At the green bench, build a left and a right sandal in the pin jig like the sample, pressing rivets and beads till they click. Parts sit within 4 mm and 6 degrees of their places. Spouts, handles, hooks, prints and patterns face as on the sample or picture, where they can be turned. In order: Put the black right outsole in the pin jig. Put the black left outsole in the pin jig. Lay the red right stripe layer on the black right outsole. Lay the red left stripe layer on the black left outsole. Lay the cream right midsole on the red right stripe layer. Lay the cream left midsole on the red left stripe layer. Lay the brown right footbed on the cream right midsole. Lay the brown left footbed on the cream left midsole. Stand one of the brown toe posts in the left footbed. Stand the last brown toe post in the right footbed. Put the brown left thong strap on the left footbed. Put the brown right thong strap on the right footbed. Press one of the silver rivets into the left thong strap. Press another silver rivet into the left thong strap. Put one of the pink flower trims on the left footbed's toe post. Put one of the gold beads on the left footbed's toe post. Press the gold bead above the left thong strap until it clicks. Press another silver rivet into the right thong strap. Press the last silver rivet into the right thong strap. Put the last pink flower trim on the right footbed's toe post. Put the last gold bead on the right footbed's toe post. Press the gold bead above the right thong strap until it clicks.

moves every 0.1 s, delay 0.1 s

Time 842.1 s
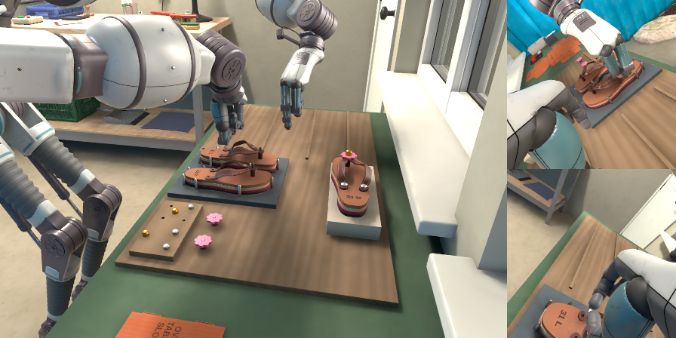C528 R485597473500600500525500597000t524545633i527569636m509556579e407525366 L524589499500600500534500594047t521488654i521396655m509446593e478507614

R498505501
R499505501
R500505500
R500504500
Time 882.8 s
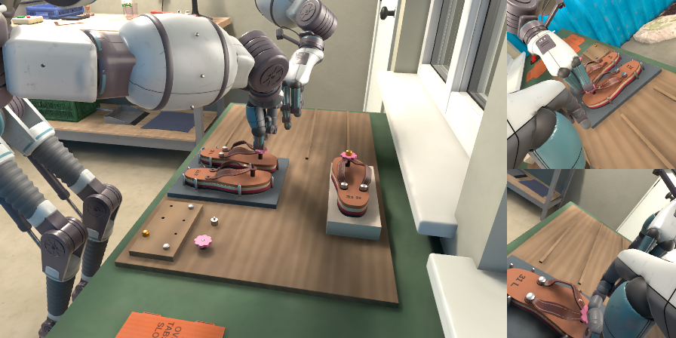C528 R505594462500600500524500597000t524549632i528563634m509556578e414524370 L524590499500600500534500594047t521488654i521396655m509446593e478507614

R500491500t503514493i503488493
Rt503515492i503487492
hold
hold
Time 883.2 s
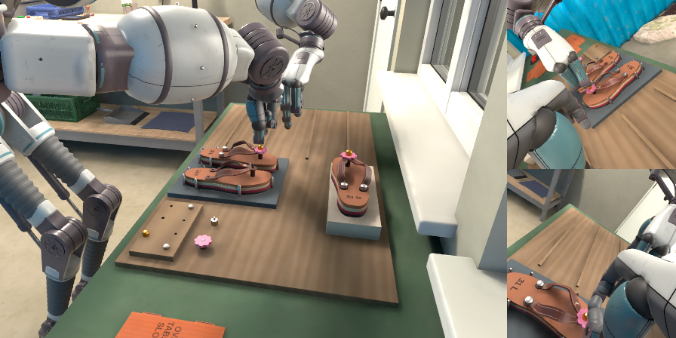C528 R505591462500600500524500597000t524549633i528563634m509556578e413523370 L524589499500600500534500594047t521488654i521396655m509446593e478507614

hold
R495500495500502500500
R490500488500504500500t502508494i502494495m500500503
R484501478500506500500t501496499i500507499m500499507
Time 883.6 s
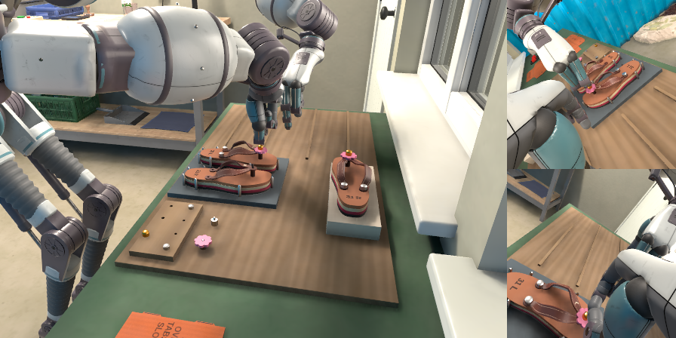C528 R504591462500600500525500597000t524549633i528563634m509556578e413522369 L524589499500600500534500594047t521488654i521396655m509446593e478507614

R479501471500508500500t500488502i498516501m500499513
R474501464500510500500t500487502i497515502
R470501461501512500500m500500507
R468501459501513500500t500497500e450489477
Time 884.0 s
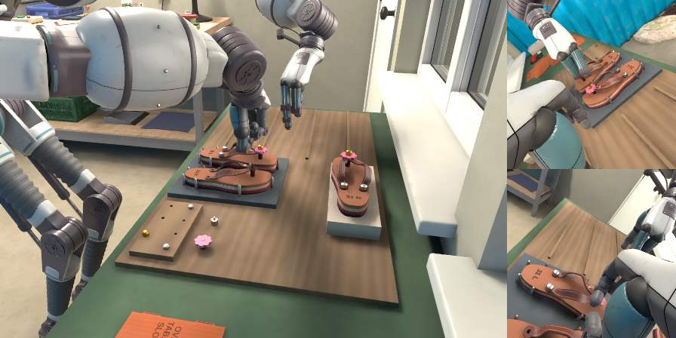C528 R496591450500600500536500593004t524540633i527577635m509554590e400521361 L524589499500600500534500594047t521488654i521396655m509446593e478507614

R468501458500512501500
R469501458500512501500
R469503459500512500500i500499500
R471506462500511500500t500501500
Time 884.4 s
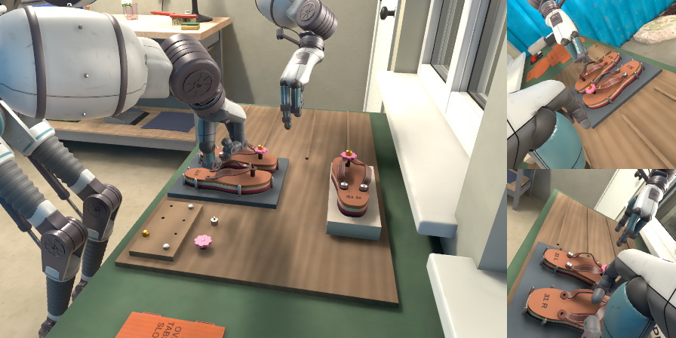C528 R482592431500600500554500584009t524537633i526580635m509554593e373516350 L524589499500600500534500594047t521488654i521396655m509446593e478507614

R474511466500510501500
R481518474500508501500
R487522483500505500500
R493521491500503500500
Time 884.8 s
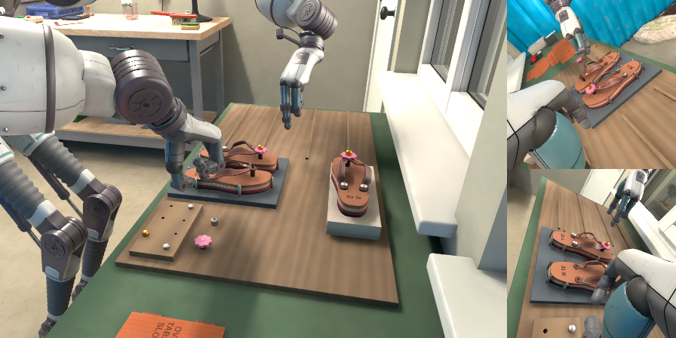C528 R473596418500600501564500577008t524538633i526579635m509554593e361515348 L524589499500600500534500594047t521488654i521396655m509446593e478507614

R497516496
R500509499
hold
hold
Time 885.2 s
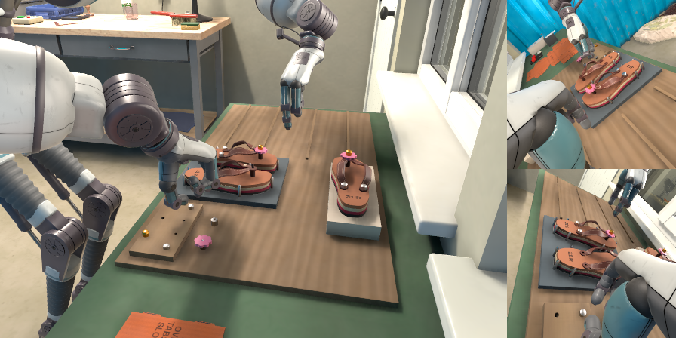C528 R471603416500600501566499575008t524538633i526579635m509554593e359516348 L524589499500600500534500594047t521488654i521396655m509446593e478507614

hold
R499506504
R498511506e505501501
R499514505
R500512502
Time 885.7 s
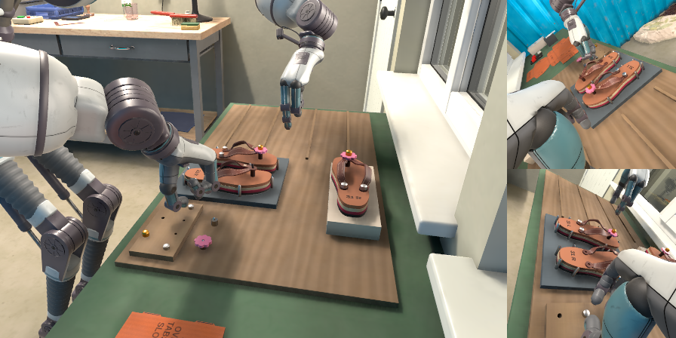C528 R471605417500600501566500575008t524538633i526579635m509554593e360516348 L524589499500600500534500594047t521488654i521396655m509446593e478507614

R500509501
R500503500
hold
Rt500501500i500499501
Rt500504500i500495500
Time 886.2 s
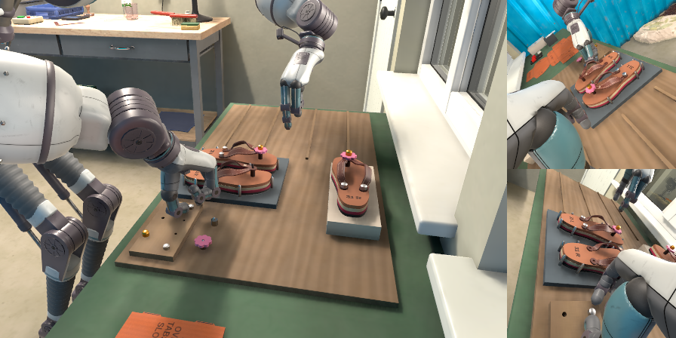C528 R471608418500600501566500575007t524538633i526578635m509554593e361517348 L524589499500600500534500594047t521488654i521396655m509446593e478507614

hold
Rt500504500i500495500
Rt500503500i501495500
Rt500503500i501495500
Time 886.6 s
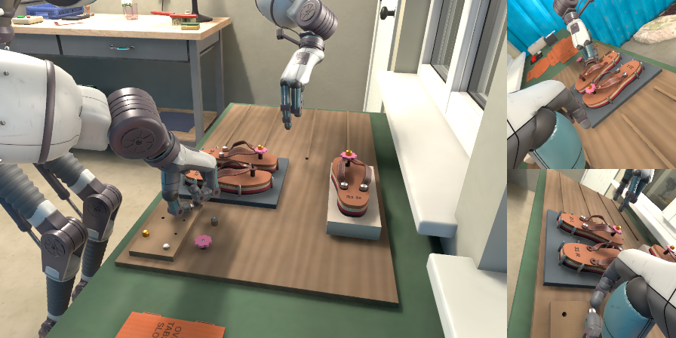C528 R471608418500600501566500575000t524543634i527572635m509554593e361517348 L524589499500600500534500594047t521488654i521396655m509446593e478507614

Rt500503500i501495500
Rt500500499i500499499
Rt501502498i500498498m500500498
Rm500500496
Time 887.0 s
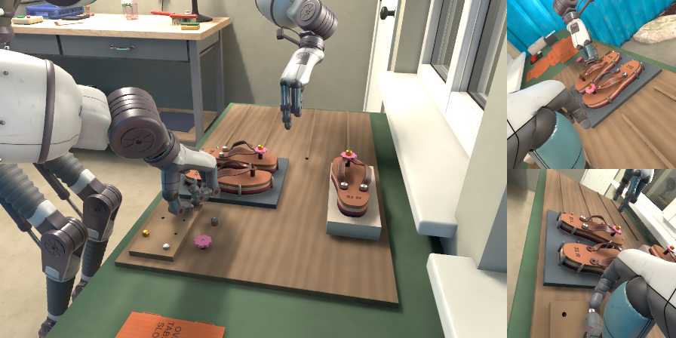C528 R471608418500600501566500575000t524543633i527570635m509554592e361517348 L524589499500600500534500594047t521488654i521396655m509446593e478507614

Rt500504498i500497499
Rt500503499m500500496
Rm500500496
hold
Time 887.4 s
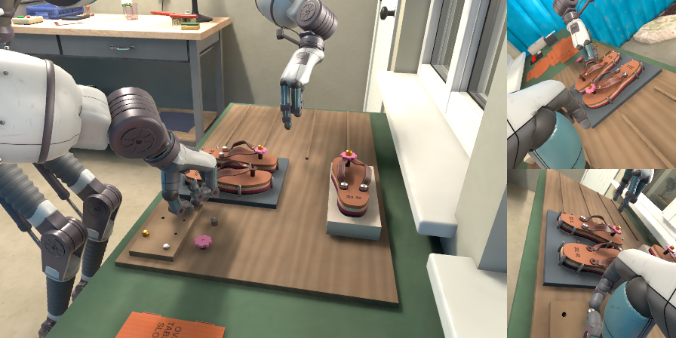C528 R471608418500600501566500575000t524544632i527569635m509554587e361517348 L524589499500600500534500594047t521488654i521396655m509446593e478507614

Rm500500497
hold
R500496500
R500489500
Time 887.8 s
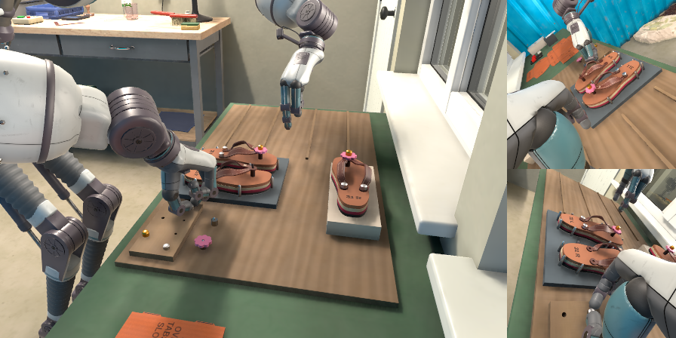C528 R471608418500600501566500575000t524544633i527569635m509554584e361517348 L524589499500600500534500594047t521488654i521396655m509446593e478507614

R500481500
R500475501500499500500t501504499i501496499m500500499
R503470509500495500500i501495498m500501497
R507469519500491500500t501506498
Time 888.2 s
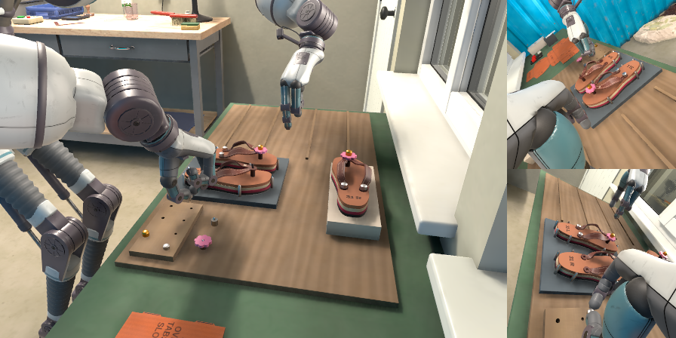C528 R471600418500600500565499576000t524544633i527569635m509554584e360515348 L524589499500600500534500594047t521488654i521396655m509446593e478507614

R511479529500486500500i501494497m500501497e528499504
R513492536500483501500m500500498
R514499539500482501500m500500498
R513501538500482500500
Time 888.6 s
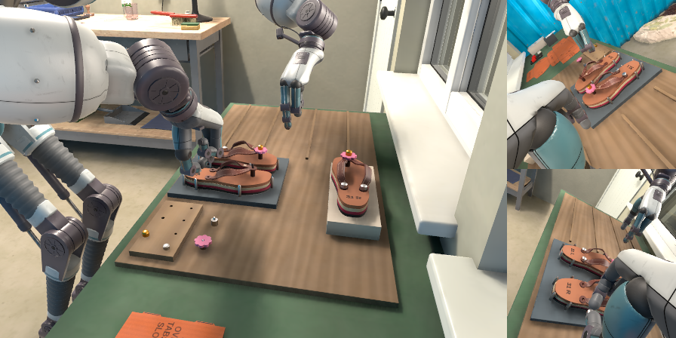C528 R476592433500600500545500589000t524544633i527569635m509555580e374516350 L524590499500600500534500594047t521488654i521396655m509446593e478507614

R512501535500484500500
R510503529500486500500
R507505521500490500500
R504508512500495500500
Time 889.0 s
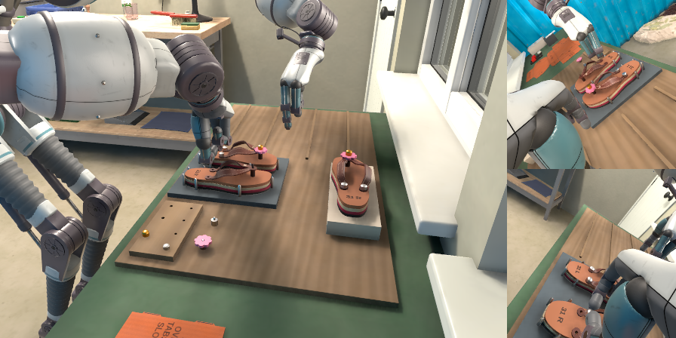C528 R480594445500600500526500596000t524544633i527569635m509555579e387520355 L524589499500600500534500594047t521488654i521396655m509446593e478507614

R502506505501498500500
R500503501
hold
hold
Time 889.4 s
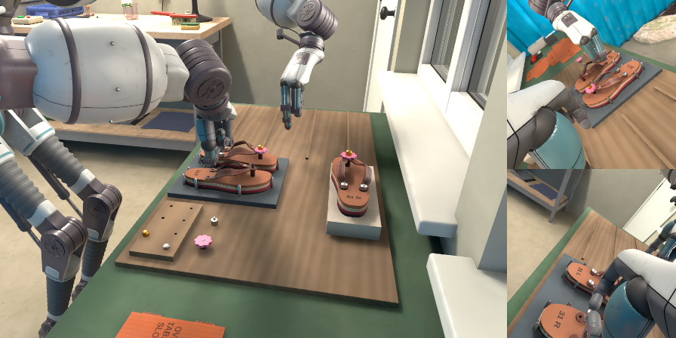C528 R480595446500600501525499597000t524544633i527569635m509555579e388521356 L524589499500600500534500594047t521488654i521396655m509446593e478507614

hold
R499502501
R498504501e500497499
R497505500
R497504500
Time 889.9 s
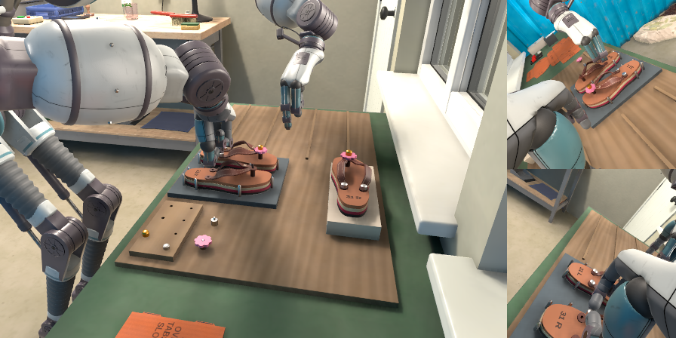C528 R480597447500600501525499597000t524544633i527569635m509555579e388521356 L524590499500600500534500594047t521488654i521396655m509446593e478507614

R497504501
R498505501t501505498i501495498
R500505500t501504498i501497498
R500505500t500503499i500498499m500500502
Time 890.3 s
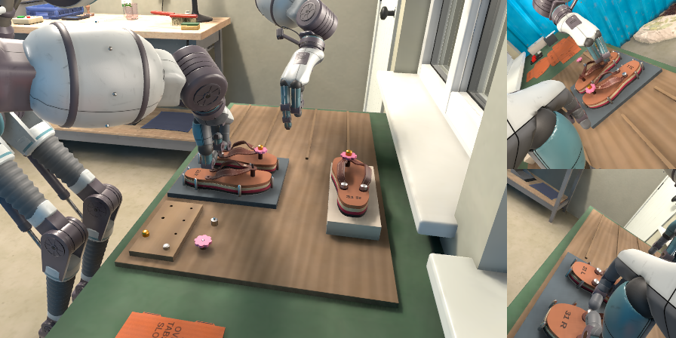C528 R479598447500600501525499597000t524544634i528568636m509555579e388522356 L524589499500600500534500594047t521488654i521396655m509446593e478507614

R500504500m500500503
R500504500m500499503
R500504500t501503499m500499502
R500505500
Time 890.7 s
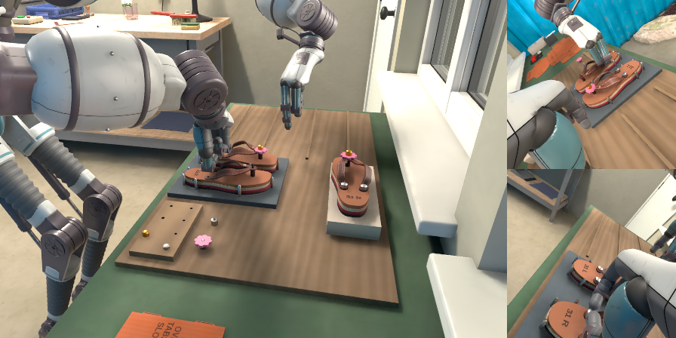C528 R479600447500600501525499597000t524544634i527569636m509555582e388522356 L524589499500600500534500594047t521488654i521396655m509446593e478507614

R500503500
R500503500i501497498
Rt501504498i501496498m500501500
R500500500t501505498m500501498
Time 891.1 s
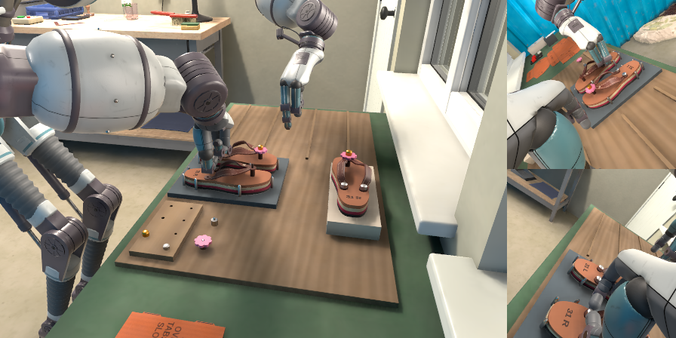C528 R479601447500600501525499597000t524544634i528569635m509554583e388522356 L524589499500600500534500594047t521488654i521396655m509446593e478507614

Ri501495498m500501497
hold
Rm500500498
hold
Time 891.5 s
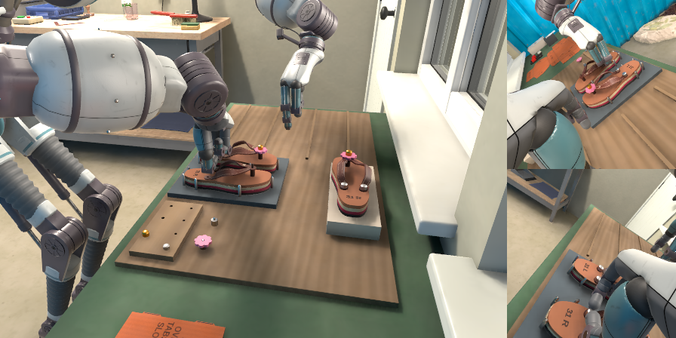C528 R479600447500600501525499597000t524544634i528569635m509556580e388522356 L524590499500600500534500594047t521488654i521396655m509446593e478507614

hold
R500501500
R499504500499500500500t501509496i501492496m500500501
R499507500t502514493i502488493
R499510500t503517491i503484491
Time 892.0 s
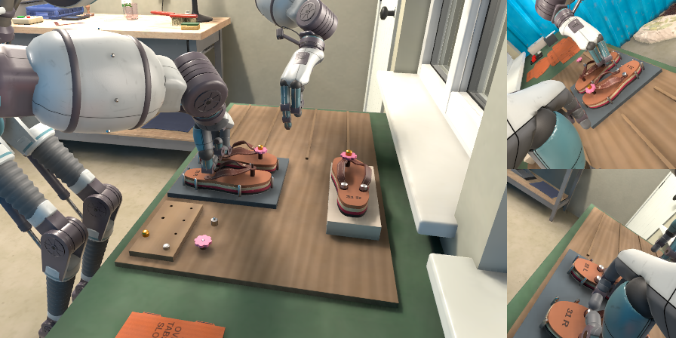C528 R479601447500600500525500597000t524544633i527569635m509555580e388522356 L524589499500600500534500594047t521488654i521396655m509446593e478507614

R499513500m500500499
R499516500t502517491
R499518500
R499518500
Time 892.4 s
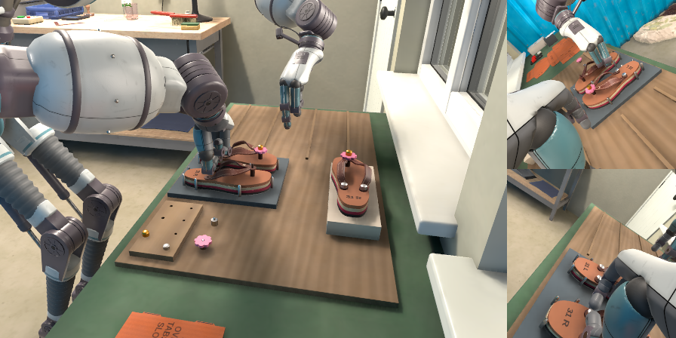C528 R479601447501600500525500597000t524543632i528568634m509555579e389523356 L523589499501600500534500594047t521488654i521396655m509446593e478507614

hold
hold
R498509499t501509497i501492497
R498502499t500501500i500499500
R499498500t500499500i500501500
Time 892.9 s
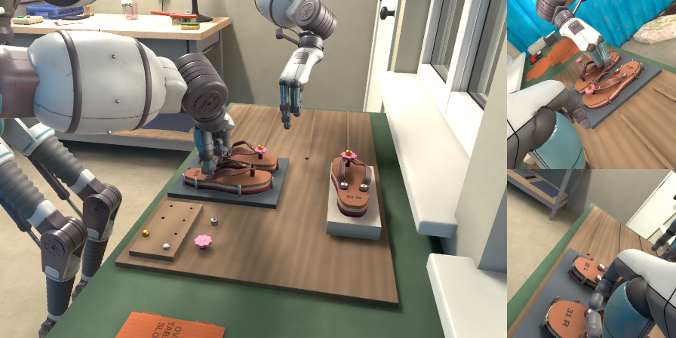C528 R479601447500600500525500597000t524543632i528568634m509555579e389523356 L523589499501600500534500594047t521488654i521396655m509446593e478507614

R499495500
R499494500t500498500i500502500
R499497500t500497500i499505500m500499504
Ri499506501m500499508
